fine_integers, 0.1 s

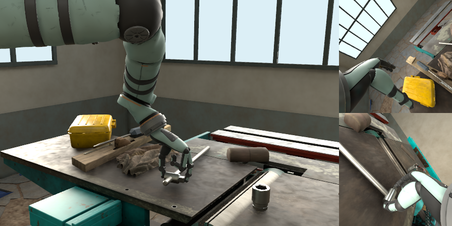R 492 -402 22, -4 -1 -100, 22 -98 0, 29, tips 13 10 105, 13 66 105, 5 38 53. L 561 -18 333, 0 0 -100, -100 0 0, 81, tips 13 10 103, 18 -89 104, 3 -90 105. Camera -136 -827 325, 80 57 -20, 58 -82 1
49199,-40235,2195,31202,3408,-574,2894,1307,1032,10464,1270,6587,10548,534,3785,5283,56133,-1800,33262,22217,-22209,-51,8060,1273,1031,10332,1783,-8903,10426,345,-8952,10525

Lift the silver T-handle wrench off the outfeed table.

49243,-40198,1969,31209,3411,-344,1338,1382,2703,10243,1478,5021,10330,534,3788,5274,56109,-1800,33273,22218,-22210,-27,8060,1273,1031,10332,1782,-8903,10426,345,-8952,10525
